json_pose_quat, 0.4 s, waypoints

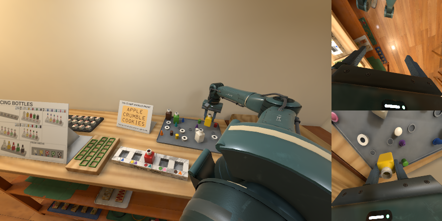R 276 -699 92, 0 0 -100, 98 20 0, 39. L 316 156 280, 0 0 -100, 0 100 0, 110. Base. Head -48 31. Camera 89 -67 519, 57 -63 -52, -74 -67 0
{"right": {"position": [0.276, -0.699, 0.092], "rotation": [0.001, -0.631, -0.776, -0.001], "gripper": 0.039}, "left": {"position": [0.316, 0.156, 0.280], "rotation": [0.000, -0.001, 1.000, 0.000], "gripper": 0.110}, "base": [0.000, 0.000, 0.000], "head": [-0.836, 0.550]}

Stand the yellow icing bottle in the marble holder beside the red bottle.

{"right": {"position": [0.315, -0.628, 0.140], "rotation": [-0.001, -0.613, -0.790, 0.001], "gripper": 0.029}}
